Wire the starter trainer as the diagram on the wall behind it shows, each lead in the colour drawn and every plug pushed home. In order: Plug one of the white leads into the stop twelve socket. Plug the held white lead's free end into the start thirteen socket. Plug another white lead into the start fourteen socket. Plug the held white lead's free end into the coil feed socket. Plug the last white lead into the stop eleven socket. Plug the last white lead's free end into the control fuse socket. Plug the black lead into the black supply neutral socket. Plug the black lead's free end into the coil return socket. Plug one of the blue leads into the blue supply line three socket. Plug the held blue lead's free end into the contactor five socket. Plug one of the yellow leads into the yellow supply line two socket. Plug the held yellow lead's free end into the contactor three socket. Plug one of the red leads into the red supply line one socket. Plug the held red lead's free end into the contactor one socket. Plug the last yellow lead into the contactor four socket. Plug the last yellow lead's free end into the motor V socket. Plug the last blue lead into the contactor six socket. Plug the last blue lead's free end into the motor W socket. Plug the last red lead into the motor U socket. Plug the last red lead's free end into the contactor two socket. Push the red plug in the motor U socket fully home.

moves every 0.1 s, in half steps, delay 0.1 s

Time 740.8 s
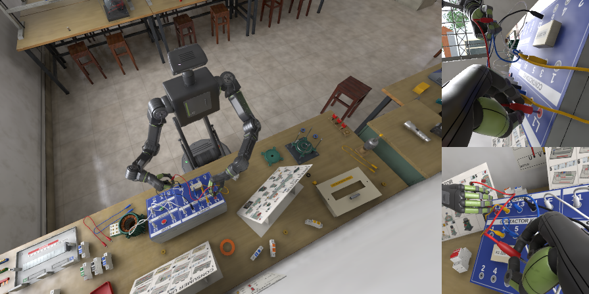C560 R422765353577551538546497411000t518536606i519556607m507545562r490543556l478542551e374784417 L481766331478561424597508479000t514459623i521440626m504449624r487450622l473448609e538750430

hold
hold
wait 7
L504504499
L505512496498500501500
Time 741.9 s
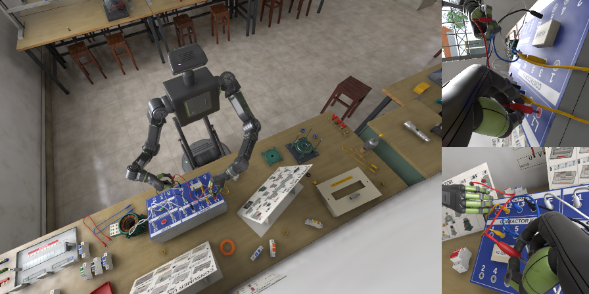C560 R422765353577551538546497411000t518536606i519556607m507545562r490543556l478542551e374784417 L481766331478561424597508479000t514459623i521440626m504449624r487450622l473448609e537750430

L506516493
L510520492500500500500
L510520492
L510522492
